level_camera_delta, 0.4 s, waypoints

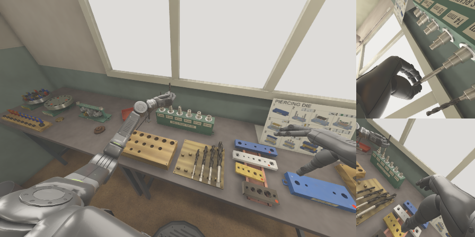R 337 311 207, -18 93 33, -13 -36 92, 96, tips 15 -12 123, 21 106 124, 4 106 125, -13 107 122, -28 104 102. L -52 380 664, 23 -3 97, -97 -1 23, 5, tips 15 -36 124, 24 -56 125, 6 -57 125, -10 -43 55, -22 -42 51. Base. Head 21 41. Camera 626, 0 65 76, 100 0 0

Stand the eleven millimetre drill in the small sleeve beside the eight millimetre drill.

R500500500 L500508500499500500495t503483493i498510496m500508496r500500500l500500500 B500500500 E500500
